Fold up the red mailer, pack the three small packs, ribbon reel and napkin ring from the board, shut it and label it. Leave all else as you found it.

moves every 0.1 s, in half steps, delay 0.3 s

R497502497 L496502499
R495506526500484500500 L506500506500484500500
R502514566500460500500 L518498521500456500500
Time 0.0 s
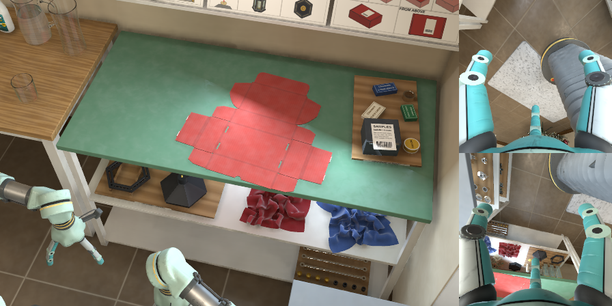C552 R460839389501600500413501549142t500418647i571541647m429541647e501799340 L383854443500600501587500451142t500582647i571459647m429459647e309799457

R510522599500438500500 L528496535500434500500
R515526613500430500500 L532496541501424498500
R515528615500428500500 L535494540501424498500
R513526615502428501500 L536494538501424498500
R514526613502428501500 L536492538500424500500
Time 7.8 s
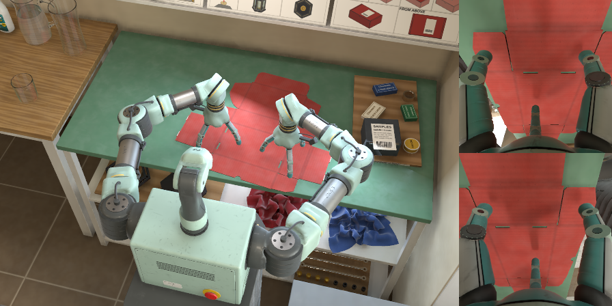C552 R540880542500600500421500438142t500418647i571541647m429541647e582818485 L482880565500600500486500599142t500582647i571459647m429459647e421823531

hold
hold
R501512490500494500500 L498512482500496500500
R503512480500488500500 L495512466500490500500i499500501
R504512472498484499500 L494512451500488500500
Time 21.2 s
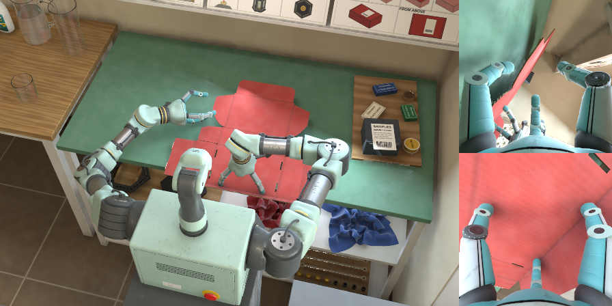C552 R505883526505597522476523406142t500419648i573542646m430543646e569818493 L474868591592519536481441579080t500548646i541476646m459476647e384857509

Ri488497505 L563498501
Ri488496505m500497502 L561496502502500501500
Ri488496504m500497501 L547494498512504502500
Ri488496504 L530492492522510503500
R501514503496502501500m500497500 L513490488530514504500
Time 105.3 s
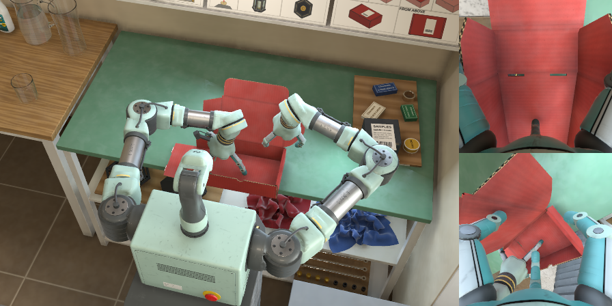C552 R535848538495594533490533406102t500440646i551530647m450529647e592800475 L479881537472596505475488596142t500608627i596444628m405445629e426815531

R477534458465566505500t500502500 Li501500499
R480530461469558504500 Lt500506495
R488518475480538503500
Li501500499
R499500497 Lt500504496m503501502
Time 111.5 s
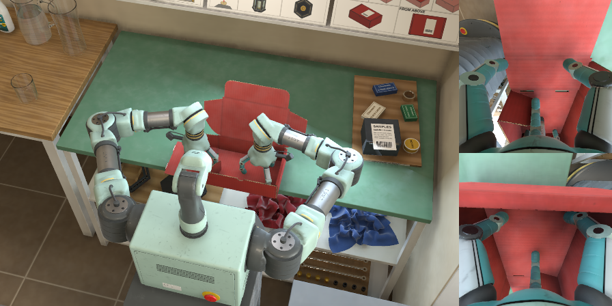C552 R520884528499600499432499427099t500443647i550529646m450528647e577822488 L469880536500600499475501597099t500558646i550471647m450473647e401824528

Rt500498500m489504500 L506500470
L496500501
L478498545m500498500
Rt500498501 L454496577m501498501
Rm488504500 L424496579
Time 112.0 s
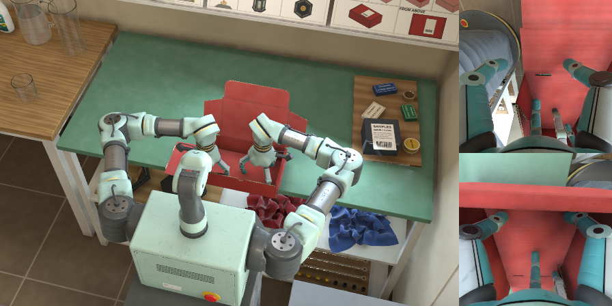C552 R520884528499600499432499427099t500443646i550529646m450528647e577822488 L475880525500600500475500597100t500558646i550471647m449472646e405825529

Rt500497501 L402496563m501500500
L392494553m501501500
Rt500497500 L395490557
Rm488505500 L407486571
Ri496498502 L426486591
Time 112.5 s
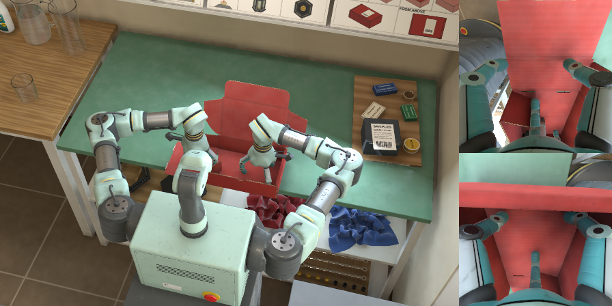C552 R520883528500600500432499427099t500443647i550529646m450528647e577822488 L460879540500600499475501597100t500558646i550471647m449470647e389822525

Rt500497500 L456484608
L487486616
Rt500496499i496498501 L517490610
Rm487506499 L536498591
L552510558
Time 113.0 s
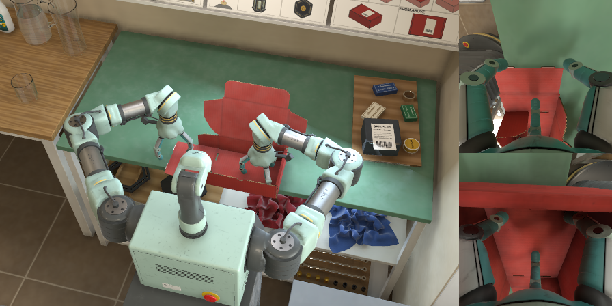C552 R520883528500600499432499427099t500443647i550529647m450528647e577822488 L442877559500600499475501597099t500558646i550471647m450471647e384817524

Rt500499500 L557518526
Rt500500501 L553522489
L541520461
L521512435
Rt500501500i497497502m487505500 L507504420
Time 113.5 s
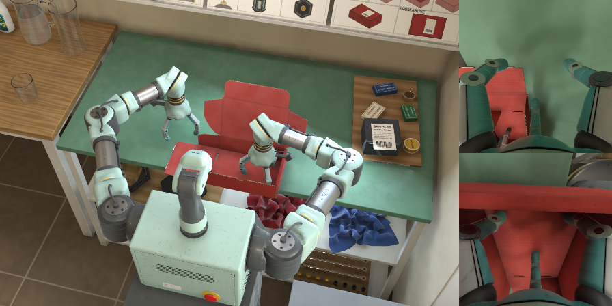C552 R520884528499600499432499427101t500440646i550530646m450529646e577822488 L451878574500600499475501597099t500558646i550471647m450471647e399817529

L505498413500496500500
L518496413500494500500
Rt500502500m488505500 L537496420498488499500
L554496430498482499500
Rm488505500 L570498446498476499500
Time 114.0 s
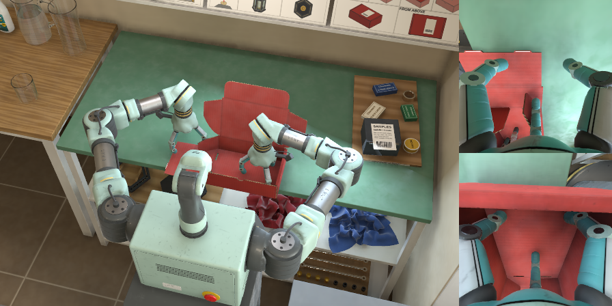C552 R520884528499600499432499427102t500440646i550529646m449529646e577822488 L456880559500600500473500596099t500558646i550471647m450472647e393820527

Rt500503501i497496502 L578500464500472500500m500499500
L583502487500472500500
L580502507500476500500
Rt500504500m489504500 L568500524m499499499
L549500530500492500500
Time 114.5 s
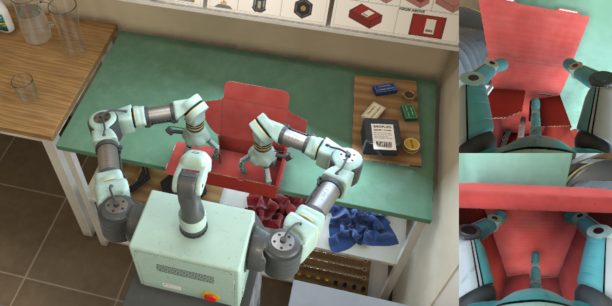C552 R520884528499600499432499427102t500440647i550530647m449530646e577822488 L469880545500600500457500590099t500558646i550471647m450471647e403823529

L526500522
Rm490503500 L499500504500502500500m498499500
Rt500504500 L458498481500512500500
Ri497495501 L423496471500522500500
Rm491503500 L405496486500532500500m499501500
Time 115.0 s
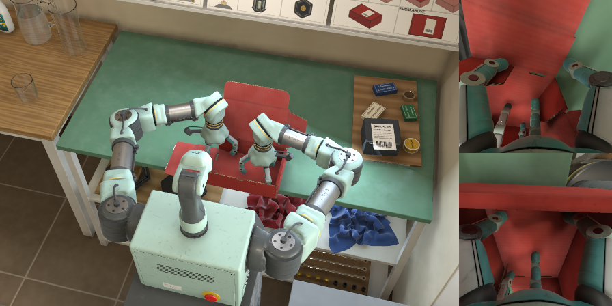C552 R520884528499600499432499427102t500441647i550530647m449530647e577822488 L482880549500600499449500586099t500558646i550471647m450470646e414823531

L409498513500538500500m500501500
Rm491503500 L424500537500542500500
L438500544501546498500m501501500
Ri497495502m492502501 L444496538509550493500
L445494525515554486500
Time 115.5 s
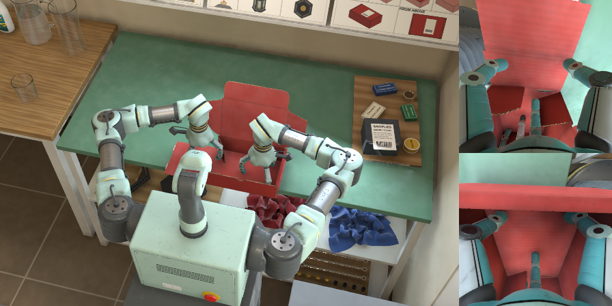C552 R520884528499600499432499427101t500442646i550529646m448530646e577822488 L465880548500600500469500595100t500558646i550471647m449470646e396820528

Rt500504501 L446492515520556484500
L454492509520550484500
Rm492502500 L471494505512532489500
hold
hold
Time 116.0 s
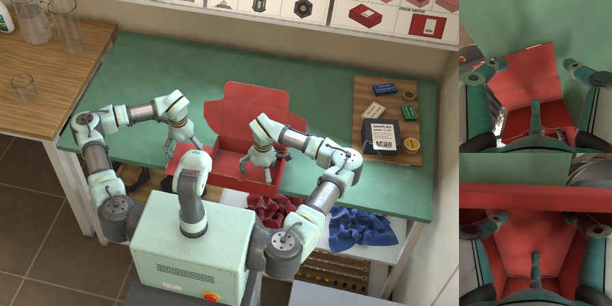C552 R520883528499600499432499427101t500442647i550529647m449529647e577822488 L452879555509599508509491599100t500558646i550471647m450471646e380819522

Rm493502500
Rt500503500
hold
hold
L501502503
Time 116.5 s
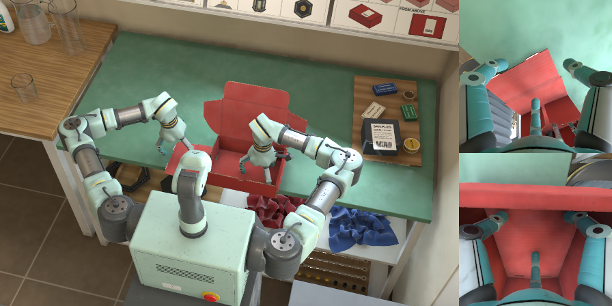C552 R520884528500600499432499427101t500442647i551529647m449530646e577822488 L449878555514598511519487597100t500558646i550471647m450471646e377819520

Ri496495501
Rm494501501
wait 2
L485496501510520495500
Rt500502500 L470494502518540490500
L460492499527552488500
Rm495501501 L465492496529554491500
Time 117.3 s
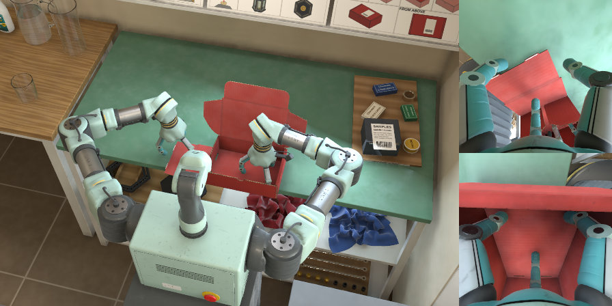C552 R520884528499600499432499427101t500442647i551529646m449529646e577822488 L449878555514598511519486597100t500558646i550471647m450471646e377819520

L471492492532554494500
L474492489532554494500
L474492484532554494500
L474492483532554492500
L475492481532554492500
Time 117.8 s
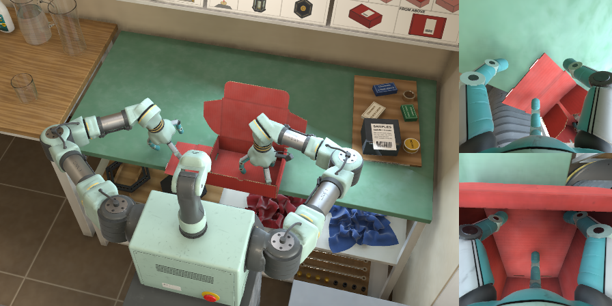C552 R520884528499600499432499427101t500442646i551529646m449529647e577822488 L442877555528593524554465577100t500558646i550471647m450471646e362820509

L476494477534552495500
L478502471533548497500
Ri495496502m496501501 L482514466533544497500
L488526462530540498500
L495536460528534499500
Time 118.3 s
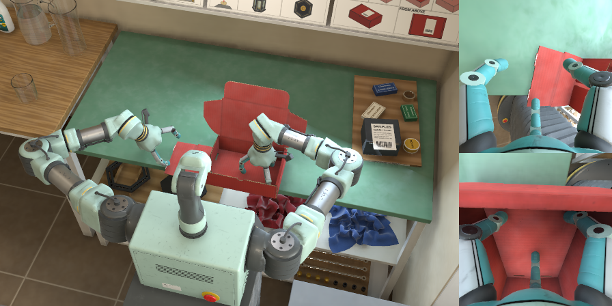C552 R520884528499600499432499427101t500442646i551529646m449529647e577822488 L436875551544584532576446536100t500558646i550471647m450471646e349820496

L512534470523528500500
L528528486517520500500
Ri495497501 L547516506511512500500
L552508516
L537502515
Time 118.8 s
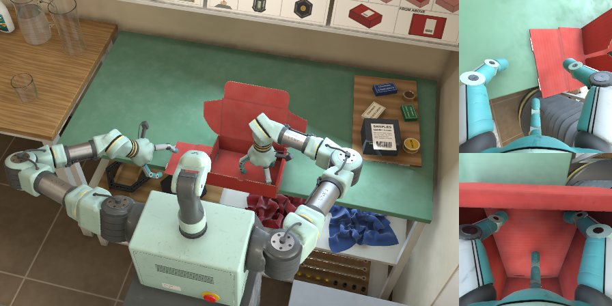C552 R520884528499600499432499427101t500442646i551529647m449529647e577822488 L436881543555576536581441500100t500558646i550471647m450471646e344822489

Rm497501501 L518498508
hold
Rm497500501
Ri494497502
L503494499498498499500
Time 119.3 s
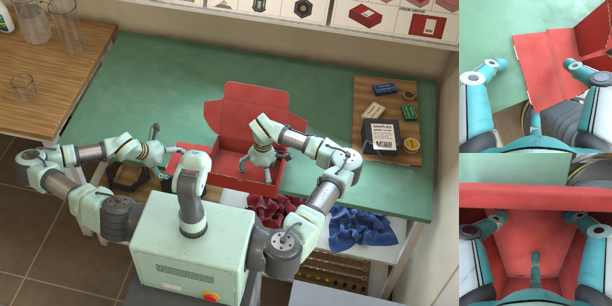C552 R520884528499600499432499427101t500442646i551529646m449529646e577822488 L443883545556574536581441496100t500558646i550471647m450471646e348825494

L501468498495490496500
Rt500502501 L499438497491482495500
L499420497486470493500
Rm498500501 L503420497482462492500
L510430497477456492500
L514438496474454491500
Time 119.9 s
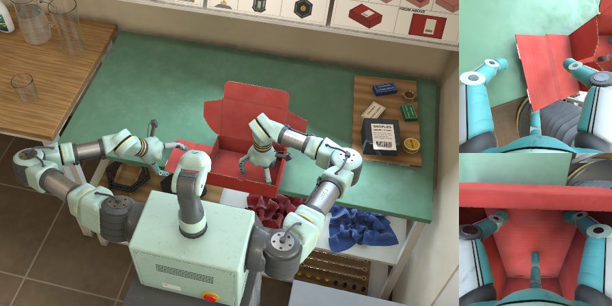C552 R520884528500600499432499427101t500442647i551529647m449529646e577822488 L443874545554575539579439507100t500558646i550471647m450471646e348823493

L517448495471452492500
Rt500501500 L519456494471452492500m500501501
Ri493497501 L522464491471452492500e534484542
L527468488471452492500m501502501
L530474487468452493500
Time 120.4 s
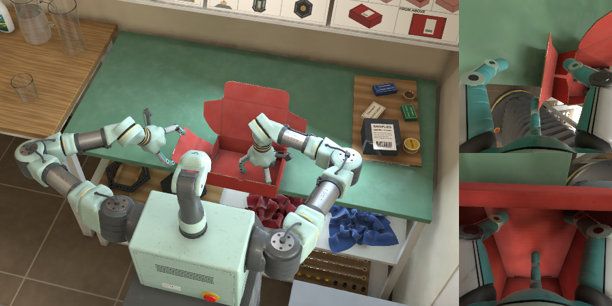C552 R520884528500600499432499427101t500442647i551529647m449529646e577822488 L445861544545579541564439547100t500558646i550471647m449470646e352819500

L535480485468452495500m501503500
Ri493497502 L538484483465454496500m501503500
Rt500501500m499499502 L540486482465454496500
L540490482465454498500
L541496480463456502500
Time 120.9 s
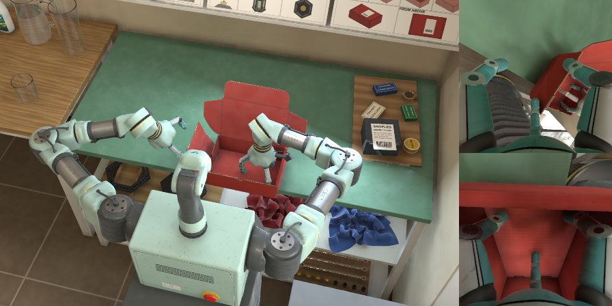C552 R520884528500600500432499427101t500442647i551529646m449529646e577822488 L451855540535587536537452580099t500558646i550471647m450470647e363816510

L543498479463458504500m499501499
L541500478462462506500m498501499
L529500485473474503500
Rm499499501 L515500493m497500500
Ri492497501m500499501 L504498499497496501500m498499500
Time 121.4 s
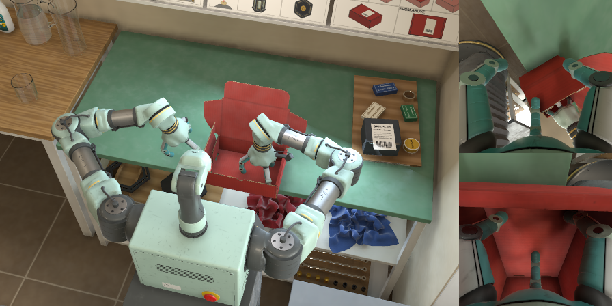C552 R520884528499600499432499427101t500442647i551529647m449529647e577822488 L460855535524595519506479598098t500558646i550471647m452473647e378815521

hold
Lm498498500
L504502499500498500500
L523508493497492497500m498498500
L544516488491484495500t500498500i498501500m502500500
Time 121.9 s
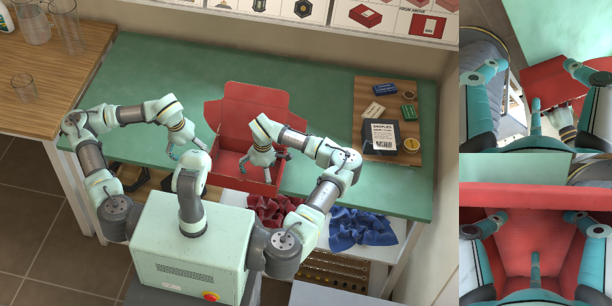C552 R520884528499600499432499427101t500442646i551529646m449529646e577822488 L462854534522596515500484599099t500558646i550471647m450472647e381814522

Ri492498502 L559530489483480488500t500492500i491506500m510505500
L561544494477478481500t500482499i479513498m521513498
Rm501500502 L554554502475480481500t500471496i466520492m532520492
L544558507475482487500t500467491i462522485m535521486
L535554510479484499500t500508501i511493501m484492503
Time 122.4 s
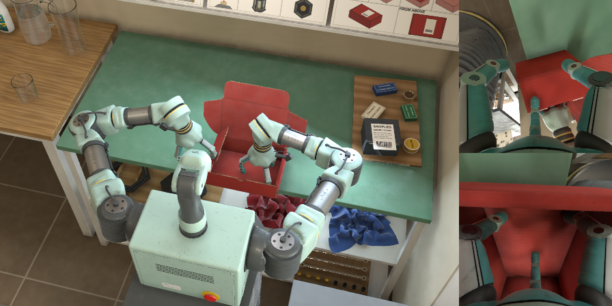C552 R520884528499600499432499427101t500442646i551529646m449529646e577822488 L471859532527596509488494599080t500550646i542476647m461476646e387821525

L527546514485484512500t500511504i516491506m476487509
Ri491498501 L519538517495490521500t500521505i527484508m459478511
L516544516498494529500t500501501i521488509m476487504
Rt500501500 L512548519502498530500t500502500i528485510m482491500
L512552519504500531500t500517499i522490511m498499499
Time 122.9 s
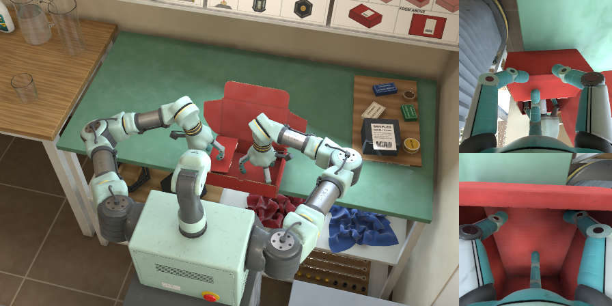C552 R520884528499600499432499427101t500442647i551528647m449528647e577822488 L478867534527596499475508597056t500542647i519488638m463479647e395827526

L509556518505500527500t500510500i516495511m505503499
Rm502501501 L505560515505500523500t500498499i511499510
L501562515505500517500t500489500i509501511m510505500
R502502505500500500500i491500501m503502501 L502502505500500500500t500497500i513497511m503501500
Ri492500502 L502502505499500497500t500504500i520495513
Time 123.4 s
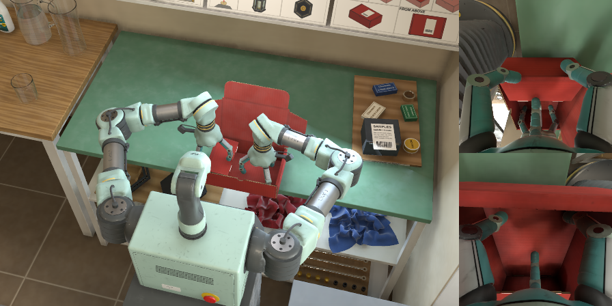C552 R520884528499600500432499427100t500442646i550528646m448528647e577822488 L479869537505600497474504597076t500552647i525479635m454474647e407819530

R501504504500500500500i492500502 Lt500505500i526493512
R498504499t500498501i496499501m501500500 Li527491508
Ri496498501 L494518494i528491507
Rt500497500i497498500 Li526490505m499500500
Ri498499500m500499500 Li524488503
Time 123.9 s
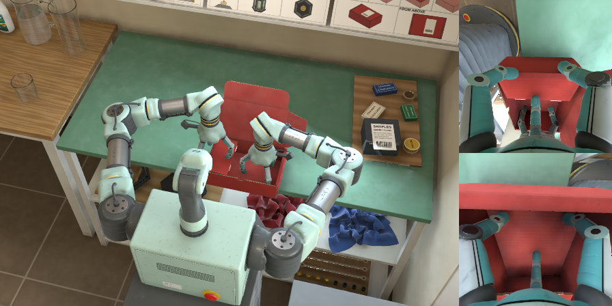C552 R520883529499600498432498427097t500444647i546530648m451531647e577821488 L480866538503600494474507596077t500550647i535480644m457475647e409817531

Ri499499500 Li524486502
Rt500498500m499499499 Lt500497500m499500500
R500508500i500499499 L496522492506502506500i524484501
R500510500i501499499 L499514491510502520500i526483500m498500500
R501514498 L498512493510502520500t500499500i527481499m497499500
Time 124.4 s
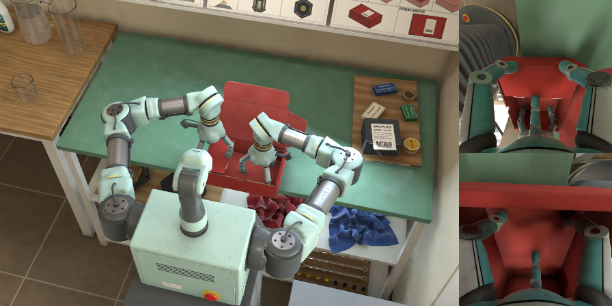C552 R520883529499600499432498427098t500442647i547529647m451530647e577821488 L479866539502600495474505596079t500551647i538482646m458475647e409816531

R501516498i501499500 L497502497506502513500i500497498m501500500
Ri502499501 L492502499504500506500t500494500i480509500m510504500
R501516498i502499501m499500501 L490502499505500504500t500488498i470516499m518508498
L489502500509500503500t500491499i478512499m516507499
Ri503499501m498500501 L489502500509502503500t500499500i493504499m506502500
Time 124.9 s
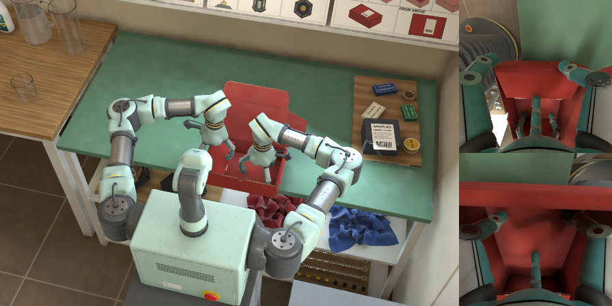C552 R520884529499600499432499427099t500441647i548529646m451529646e577821488 L479867538492600500474498597094t500549647i556468647m454476646e414812531

L487504502506502500500t500516501i511493500m487492501
Ri504499501 L485506501500500494500t500509502i504497501m494496502
L484514503495500483500t500508500i506496500m489494501
Rt500500501i505499501m497500501 L489520502492500474500t500509500i509495500m482489501
L491526501492500468500m480488500
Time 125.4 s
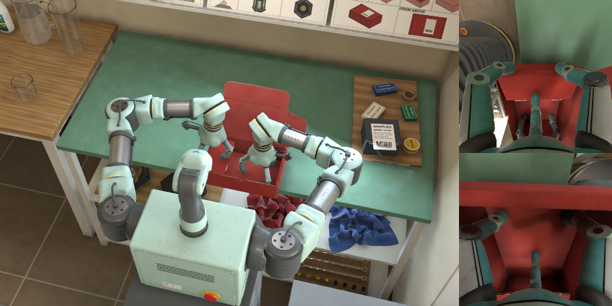C552 R520884529499600499432499427099t500441647i548529646m451529646e577821488 L477866538494600504474494596082t500552647i544475647m461478646e411812531

L494526500491500465500m481489499
Ri505500501m496500500 L494522500491500465500m489493499
Ri506500501 L496518501492500468500t500498500i499500500m495497499
Rm495500500 L500512500494500475500i498501500m504502501
Rt500501500 L504508499496500486500t500496500i496502500m512507501
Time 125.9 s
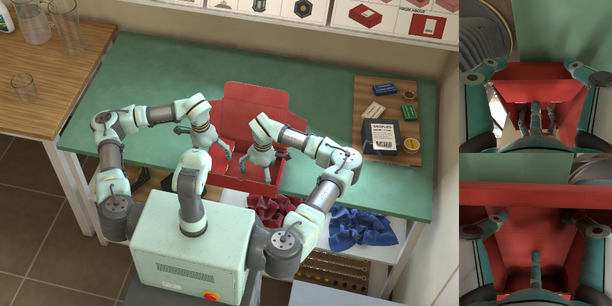C552 R520883529499600499431499427098t500441647i548529647m451529647e577821488 L476871538519598498474507596111t500560647i552470647m440465646e397825527

Ri506500500 L508502496498500493500i496502500m513508501
Rt500501499i507500500 L510498497t500499500i496502500m512507501
Rm496500500 L508498496t500501500i496502500m510506501
L507500498t500499500i496502500m506504501
L507500498t500493500i496503500m509506500
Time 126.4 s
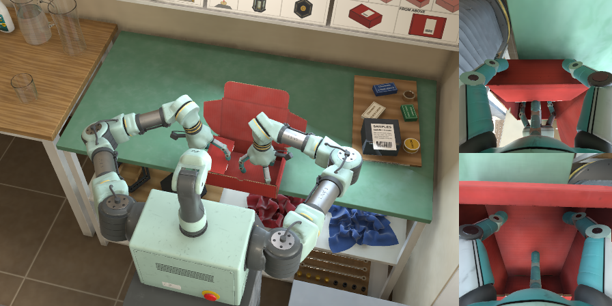C552 R520883529499600499432499427100t500442647i549529647m450529647e577821488 L477873538531595495475513596100t500556647i548472647m446469646e393831525

Ri507500500 L507500498t500501500i498502500m503502500
Ri508500500 L508500496501500503500t500490499i485509498m517510499
Rt500501501m496501500 L507500498501500504500t500478496i468518491m533519493
L507498498501500504500t500463491i455525480m547527483
Rt500502501 L504498499i459520482m546526483
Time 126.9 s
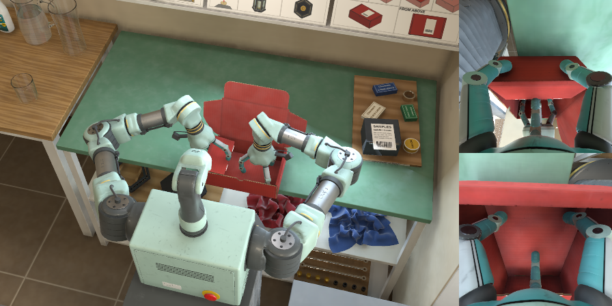C552 R520884529499600499432498427100t500441646i549529647m450529647e577821488 L479872538531595495475513596091t500554647i544476647m451472646e394831525

Lt500475494i470509489m541525487
L506492496t500487497i486497498m532521491
Lt500496500i497489503m523517495
Ri503500500 Lt500503501i504484505m512511498
Ri502500500m497499500 Lt500506501i507482505m507509499
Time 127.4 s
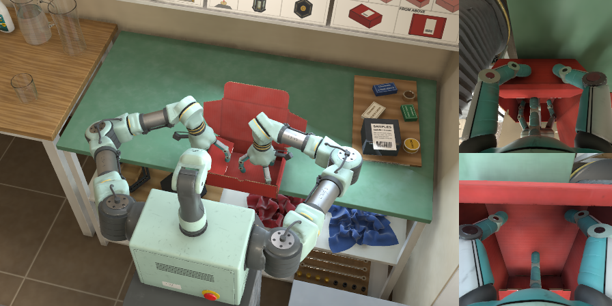C552 R520884529499600499432499427103t500442647i553529646m449530646e577821488 L478874538528596495474512596063t500540645i525498640m456471647e395831526

L511488498499504497500t500507501i509482504m503506499
Ri501500501m498499501 L515482499498506499500t500507501i507487502m502503500
L517480500497506501500t500506501i505491501m501500500
Ri500500501 L517482500499504504500t500501500i498495500m507505500
Rt500503500i497499501m503498501 L515488501501502504500t500489498i486503497m519512497
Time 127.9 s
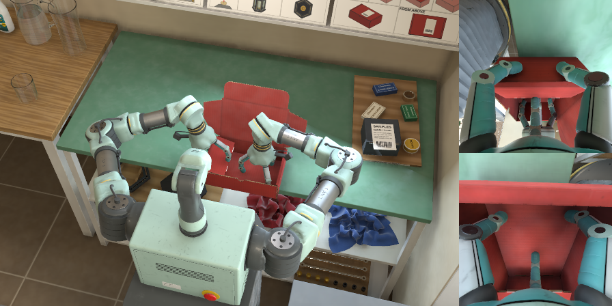C552 R520884529499600500432499427103t500442647i553529646m448529646e577821488 L479872537528596494475513596081t500549647i538484646m453472647e396830526

Rt500508500i488494500m511494500 L512494502t500475495i470513490m535521491
Rt500515499i480489499m520489498 L510494501501502503500t500464491i458520481m548529482
Rt500518499i475487498m524487498 L509492499502502501500t500466491
Rt500514500i481490499m518490499 Lt500471493i469508488m543528484
Rt500503500i494498500m505498500 L508490494t500484496i484497496m534522489
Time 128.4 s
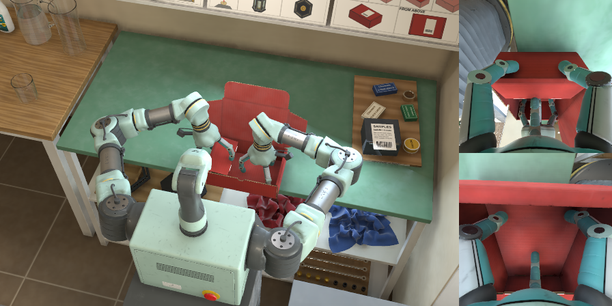C552 R520884529499600499432499427096t500444646i549527646m452527646e577821488 L481871538524597493476513596076t500548646i534491644m454470647e400828527

Rt500496501i506504502m496502502 Lt500495500i495490502m524517494
Rt500492501i510507502m491505502 Lt500503501i503486505m514511497
Rt500491501i513508502m489506502 Lt500507501i508484505m508507498
Rt500490501i514508502m488507502 L503492499t500509501i510482505m504505499
Rt500490501i513508502m490506501 L502498501t500507500i510490502m504504499
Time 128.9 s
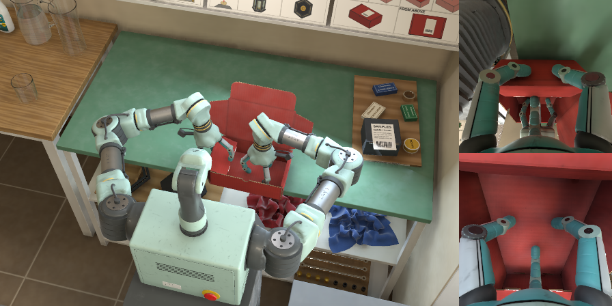C552 R520883529499600500432500427066t500455646i533518645m466520645e577821488 L482871538523597493476512596063t500540646i526497642m457473648e401827528

Rm491505501 L497504501i506493501m504504499
Ri511507501 L496508501t500501500i504494500
Rt500494500 Lt500502500i507492500m500501499
Rt500494500m494504500 Li505491500
Lt500502500m500501500
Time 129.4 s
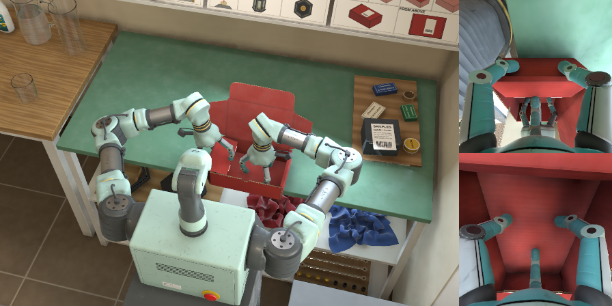C552 R520884529499600500432499427080t500450646i538522646m457524646e577821488 L481871538525597494477512596081t500550646i540483646m455473647e400828527

hold
Ri509505501 L500498500501500498500m501502500
L498496499500500494500
L498494499499500491500m501503501
L500490500497500490500
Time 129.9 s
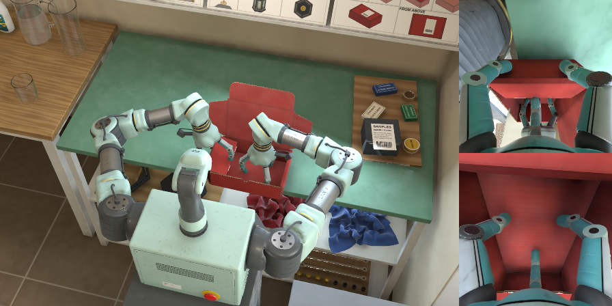C552 R520884529499600500432499427085t500447646i540523646m455526646e577821488 L481872538525597493477513597089t500552647i544474646m454472646e399828527

L500490500496500492500m501503501
Rt500496500 L503488499498500493500m502502500
hold
Lt500499500
hold
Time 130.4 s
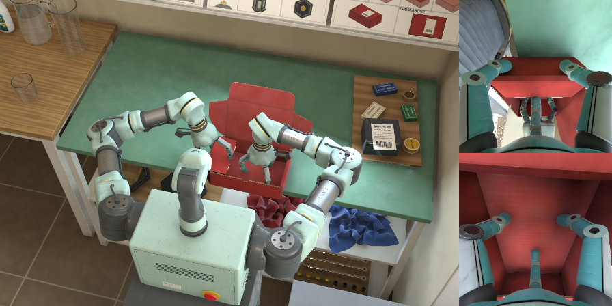C552 R520884529499600500432499427086t500447646i541524645m455526646e577821488 L481870538531595492478516596089t500553647i546474646m454474647e396830526

Li499500501m503502500
hold
Lm502501499
R504518495 L500494500498500495500t500494499i492504499m508504499
R504520495 L501492503495500490500t500488499i484508498m515508498
R502524494 L501490503494500487500t500484498i479511496m520511497
R502526494 L504490501496500488500t500489499i486506498m515509498
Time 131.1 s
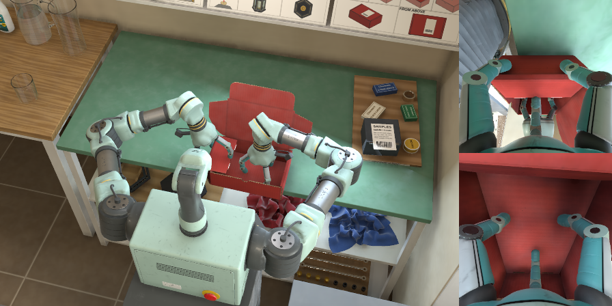C552 R520884529499600500432499427087t500446646i542524645m455526646e577821488 L481870538533594491478516596090t500553647i546475647m453473647e396830526

R503528492 L511494500497500490500t500499500i498500500m502501500
L518496498t500509502i510493502m489494502
L523500495t500510501i514491502m487492502
L523500495t500510501i516488501m487493501
L518502496501500503500t500507500i513490500
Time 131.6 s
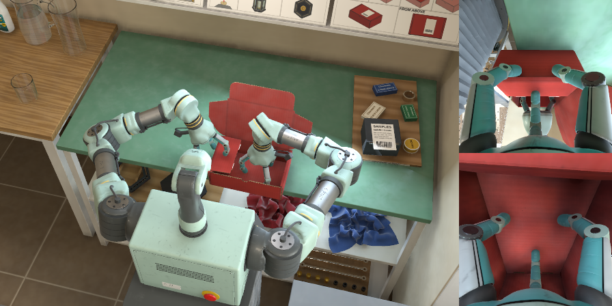C552 R520884529499600500432499427087t500446646i542524645m455526646e577822488 L483868538541591488480521596062t500542646i533482646m468481645e394833525

L511502498502500505500t500505500i509493499
L509502499t500504500
Li498501500
Li494503500
Li494504500
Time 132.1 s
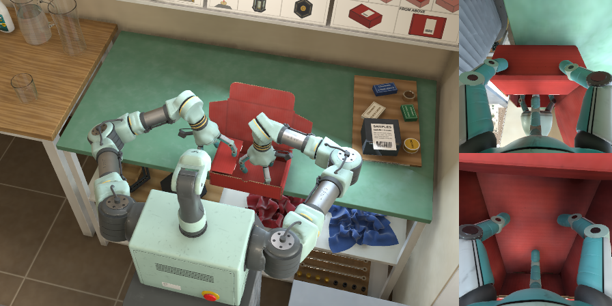C552 R520884529499600500432499427087t500446646i542524645m455526646e577822488 L485868538539592489479520596093t500553646i551470646m455474646e398832526

Li494504500
Lt500499500i494503500
L506502500501502504500i494503500
L508504501502502511500i494502500
L508506501504502518500t500498501i494502501
L506508500505502521500i494501501
